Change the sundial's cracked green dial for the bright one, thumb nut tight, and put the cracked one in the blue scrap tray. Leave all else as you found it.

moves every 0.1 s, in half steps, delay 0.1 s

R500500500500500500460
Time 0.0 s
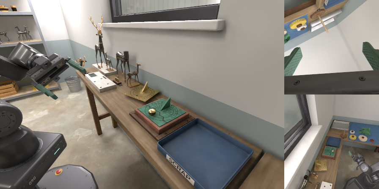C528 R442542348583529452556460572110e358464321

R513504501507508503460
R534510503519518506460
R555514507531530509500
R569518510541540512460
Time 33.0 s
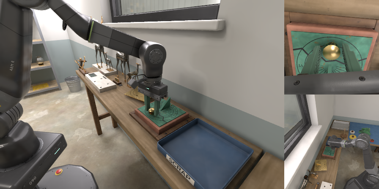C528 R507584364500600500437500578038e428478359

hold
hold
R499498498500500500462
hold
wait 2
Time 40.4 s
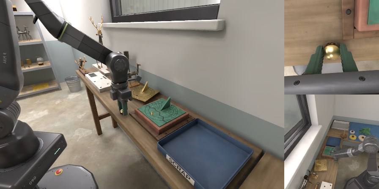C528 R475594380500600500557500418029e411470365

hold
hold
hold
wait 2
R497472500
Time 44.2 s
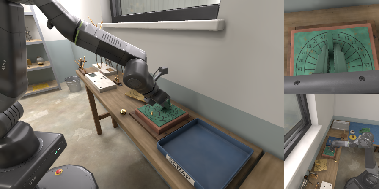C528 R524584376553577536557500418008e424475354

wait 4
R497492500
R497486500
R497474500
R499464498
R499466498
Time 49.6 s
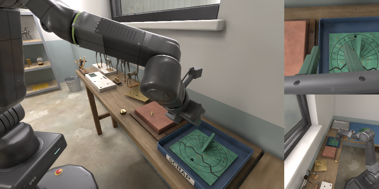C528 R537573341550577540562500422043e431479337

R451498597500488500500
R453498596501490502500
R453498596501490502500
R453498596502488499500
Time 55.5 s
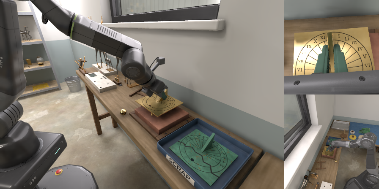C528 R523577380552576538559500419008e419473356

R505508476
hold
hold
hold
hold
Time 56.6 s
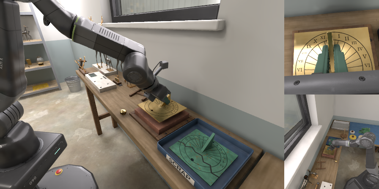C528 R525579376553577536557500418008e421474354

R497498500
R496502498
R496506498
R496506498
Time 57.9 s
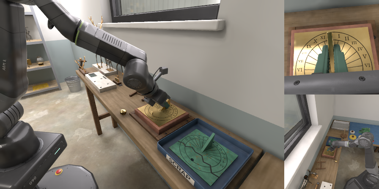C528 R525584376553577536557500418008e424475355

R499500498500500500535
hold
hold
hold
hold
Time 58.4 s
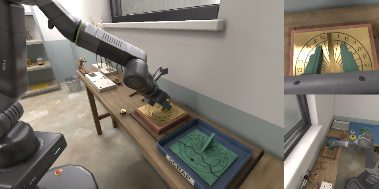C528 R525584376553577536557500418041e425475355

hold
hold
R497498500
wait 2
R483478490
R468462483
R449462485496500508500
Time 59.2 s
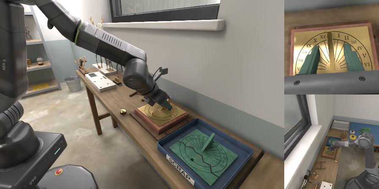C528 R524583376553577536557500418043e423474354

R435476492490500517500
R426490504483500524500
R422504512480500527500
R422508512478500528500
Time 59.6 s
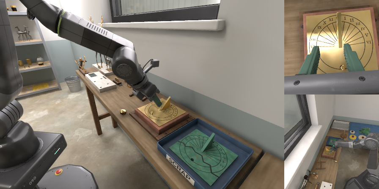C528 R510578374544585531557501418043e412469354

R422508512479500530500
R422508512479500530500
R422508512481500528500
R421506513481500528500
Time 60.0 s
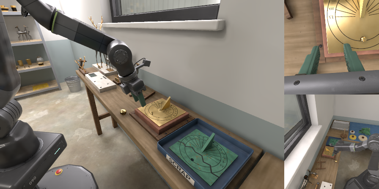C528 R494580377524596516556500417043e406467357

R423506513481500528500
R438506510483500524500
R453504507488500518500
R472500503495500511500
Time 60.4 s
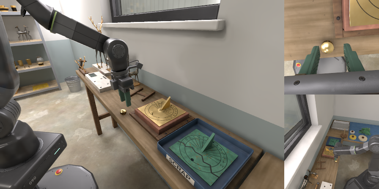C528 R478581379505600503556500417043e404467360

hold
hold
hold
R500500500
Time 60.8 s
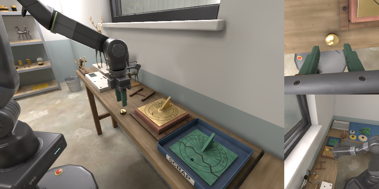C528 R475581380500600500556500417043e403467361

hold
R500500500
R500500500
hold
hold
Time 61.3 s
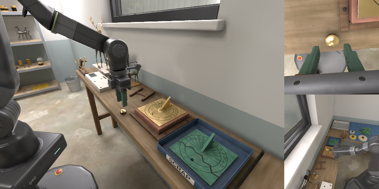C528 R475582380500600500556500417043e404467361

R499520498
R499540498
R499546498
R499540498
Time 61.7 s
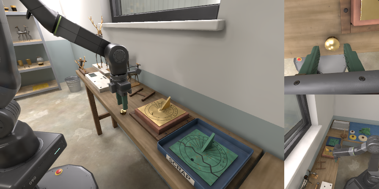C528 R475587380500600500556500417043e406468362

R499532498
R498528497
R498516497
hold
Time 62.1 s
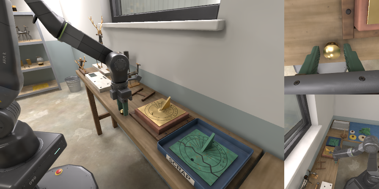C528 R475595380500600500556501417043e411470364

hold
R499498498500500500460
R500498500500500500460
R500498500500500500460
hold
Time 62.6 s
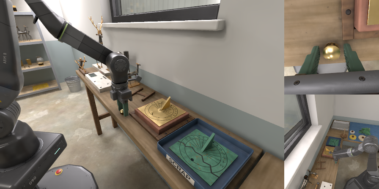C528 R475595380500600500556500417043e411471365

hold
R497500500500500500490
R497500500500500500490
R497500500500500500490
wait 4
R499472498500492500500
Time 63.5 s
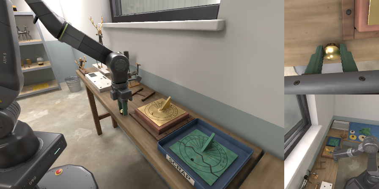C528 R475595380500600500556500417029e411471365

R502446499500484500500
R516428498500478500500
R536430499500472500500
R559454497500472500500
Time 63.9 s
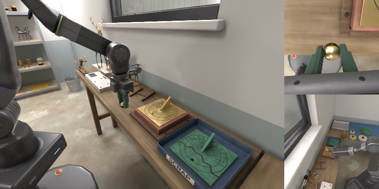C528 R478583380500600500567500425029e407468362

R576484492500476500500
R582498478500476500500
R576500462500474497500
R569500448500474497500
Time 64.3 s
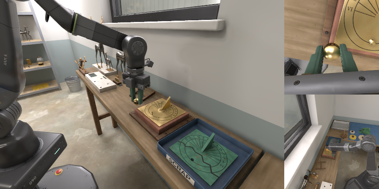C528 R494579377499600500580501440029e415472363

R559500442499474498500
R548504450500478500500
R533506464500486500500
R515504479499494498500
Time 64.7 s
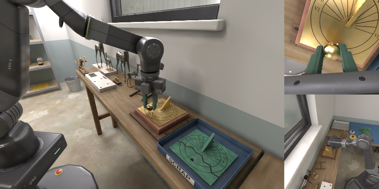C528 R506581366499600500589501455029e425476360

R503500493
hold
hold
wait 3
R496496498
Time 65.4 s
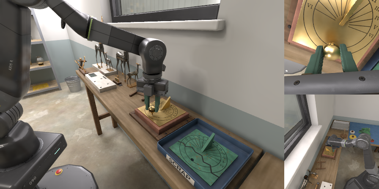C528 R508581364500600500590500456029e427477359

hold
hold
hold
R500500500
R501502502
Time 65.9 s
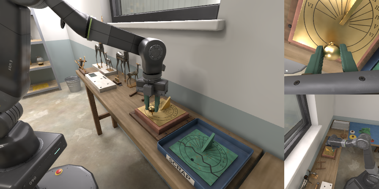C528 R507581364500600500590500456029e426477359

R501506502
R497508500
R497510500
R499510498
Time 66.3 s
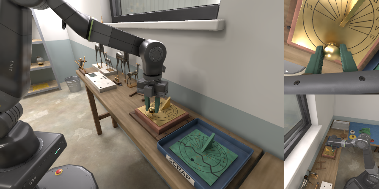C528 R508583365500600500590500456029e427478359

R499504498
hold
hold
R499500498500540500500
R499500498500582500500
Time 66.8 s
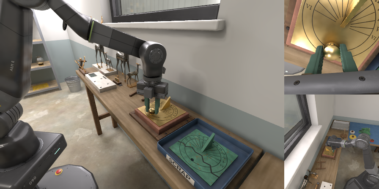C528 R508584365500600500588500453029e428478359

R499500498500600500500
R499500498500602500500
R497500500500600500500
R497500500500600500500
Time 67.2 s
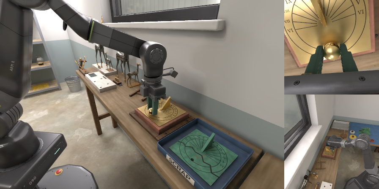C528 R508584365500600500534500406029e428478359

R497500500500600500500
R497500500500600500500
R498500501500600500500
R498500501500600500500
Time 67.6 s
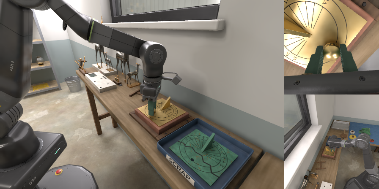C528 R508584364500600500460500408029e428478359

R498500501500600500500
R498500501500600500500
R498500501500600500500
R500500503500600500500
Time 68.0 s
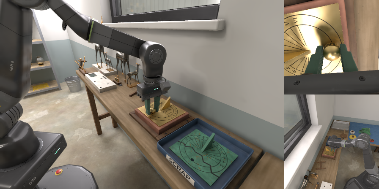C528 R508584364500600500408500461029e428478359

R500500503500600500500
R500500503500600500500
R500500503500602500500
R500500503500602500500
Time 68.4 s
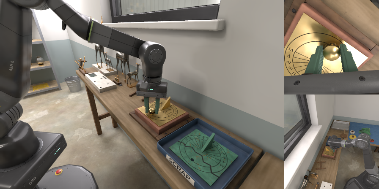C528 R507584364500600500406500534029e428478359

R502500503500600500500
R502502503500592500510
R502502503502558499509
hold
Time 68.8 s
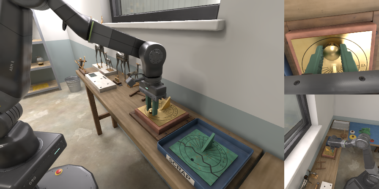C528 R507584364499600500450500587030e428478359

hold
R497498500500500500500
hold
hold
R499498498
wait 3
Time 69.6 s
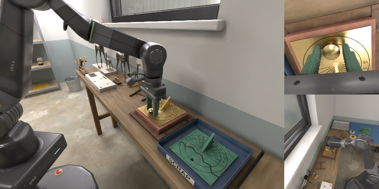C528 R508584365500600500454500589038e428478360

R497498500500454500500
R497498500500406500500
R499498498500390500500
R499498498502390499500
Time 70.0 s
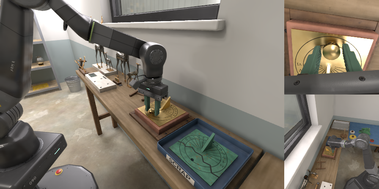C528 R508584365499600500420500560038e428478360

R499498498502390499500
R497498500500390500500
R497498500500388500500
R499498498500388500500
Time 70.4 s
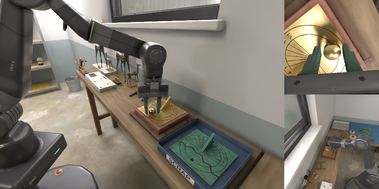C528 R508584365500600500402500481038e428478359

R499498498500390500500
R497498500500390500500
R497498500500390500500
R499498498500388500500
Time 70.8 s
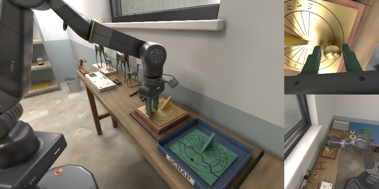C528 R508584365500600500448500414038e428478360

R499498498502388499500
R497498500502390499500
R497498500500390500500
R499498498500390500500
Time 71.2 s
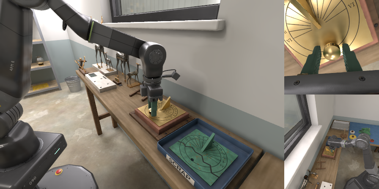C528 R508584365500600500529500404038e428478359

R499498498500390500500
R499498498500388500500
R497498500499388498500
R497498500499390498500
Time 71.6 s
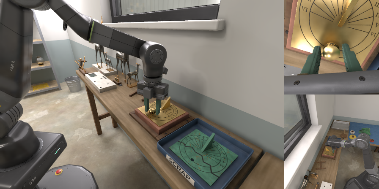C528 R508584365500600500591500458038e428478359

R497498500500390500500
R500498500500388500500
R499498498500388500500
R497498500500390500500
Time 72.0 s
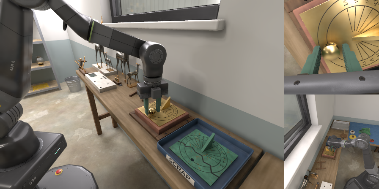C528 R508584365500600500592500539038e428478360

R497498500500390500500
R499498498502390499500
R499498498502390499500
R499498498500396500500
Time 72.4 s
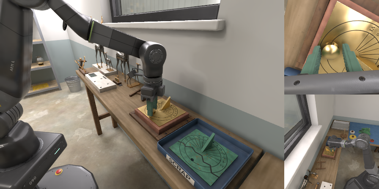C528 R508584365500600500533500594038e428478359

R497498500500434500500
hold
hold
R499500498500500500462
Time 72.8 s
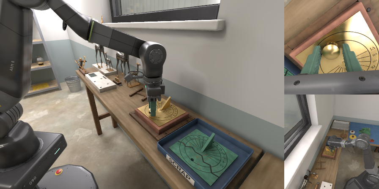C528 R508584365500600500494500600038e428478359

hold
hold
hold
hold
hold
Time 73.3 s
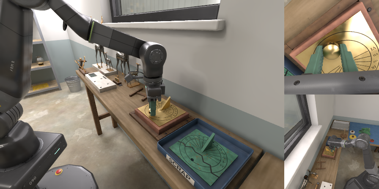C528 R508584364500600500494500600029e428478359

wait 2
R497498500500548500500
R499498498500594500500
R499498498500610500500
R497498500500610500500
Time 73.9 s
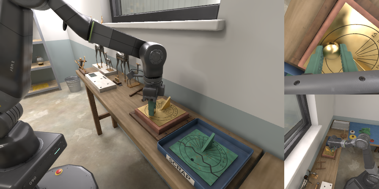C528 R508584364500600500538500593029e428478359

R498498501500610500500
R498498501500610500500
R498498501500612500500
R498498501500612500500
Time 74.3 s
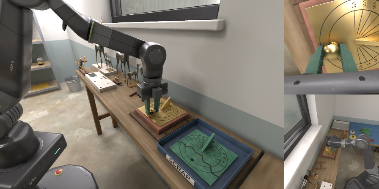C528 R508584364500600500594500534029e428478359

R500498500500610500500
R500498500500610500500
R501498502500612500500
R501498502500612500500
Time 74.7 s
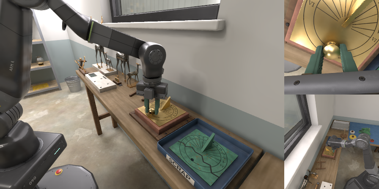C528 R507584364500600500588500453029e428478359

R501498502500610500500
R501498502500610500500
R503498500500610500500
R503498500502612499500
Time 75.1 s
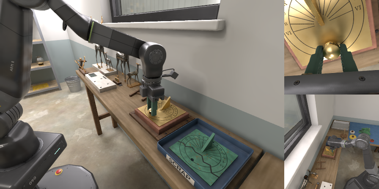C528 R507584364499600500524500403029e428478359

R503498500500612497500
R502498499499610498500
R502498499499610498500
R502498499499612498500
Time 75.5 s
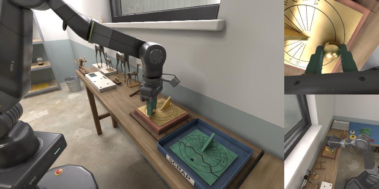C528 R507584365499600500445500417029e428478359

R502498499499612498500
R502498499500610500500
R500498497500610500500
R500498497500612500500
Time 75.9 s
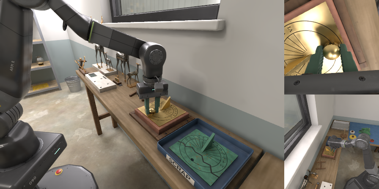C528 R508584365500600500401500486029e428478359

R500498497500612500500
R500498497500610500500
R499498498500610500500
R499498498500604500510
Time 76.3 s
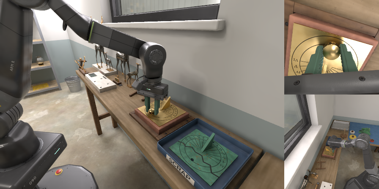C528 R508584365500600500423500564029e428478359

R499498498500566500509
hold
hold
hold
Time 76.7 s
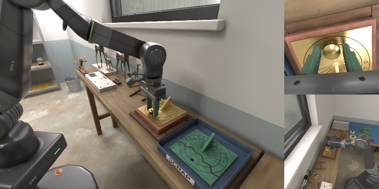C528 R508584365500600500454500589039e428478359

hold
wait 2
R499498498500454500500
R499498498500408500500
R497498500500390500500
